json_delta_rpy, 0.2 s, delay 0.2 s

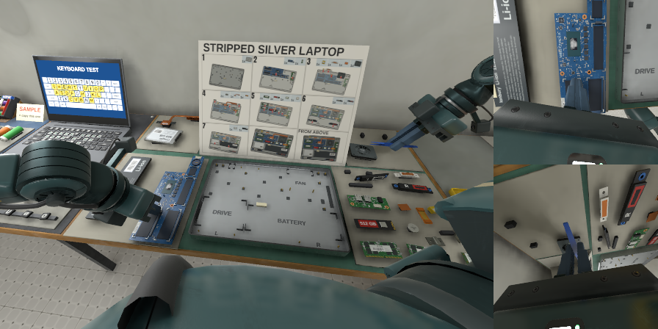R 347 -534 68, 21 41 -89, -90 44 -1, 8. L 386 87 30, 26 -23 -94, -66 -75 0, 0. Base. Head -20 46. Camera 104 -28 401, 66 -24 -72, -34 -94 0

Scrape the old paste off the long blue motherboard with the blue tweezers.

{"right": {"position": {"x": -1.7, "y": 44.7, "z": 1.8}, "rotation": {"roll": -6.7, "pitch": -1.6, "yaw": 12.8}, "grip": 0.00}}
